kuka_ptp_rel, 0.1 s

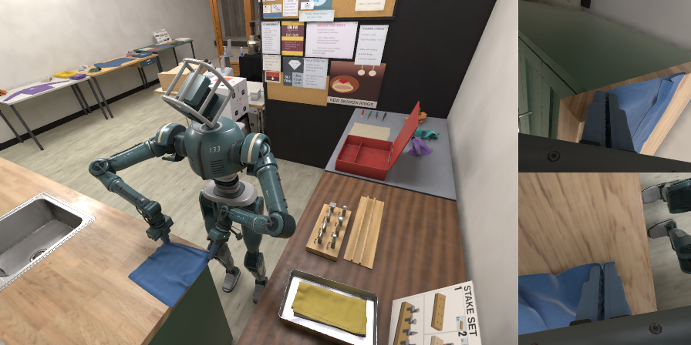R joints 82 45 -113 121 70 -69 0, 339 -159 74, 0 0 -100, -99 14 0, 3. L joints 68 34 -125 131 -2 -80 24, 341 79 65, 67 -21 -71, 71 -9 70, 2. Torso joints 507. Base. Camera 847 563 1005, -73 -32 -61, -35 93 -7

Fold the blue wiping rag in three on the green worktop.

R: PTP_REL {A1 0.05, A2 -0.03, A3 0.05, A4 0.06, A5 0.05, A6 -0.07, A7 0.06}
R: GRIP(3.9)
L: PTP_REL {A1 -0.02, A2 0.02, A3 -0.01, A4 0.18, A5 -0.04, A6 -0.18, A7 0.00}
L: GRIP(0.0)
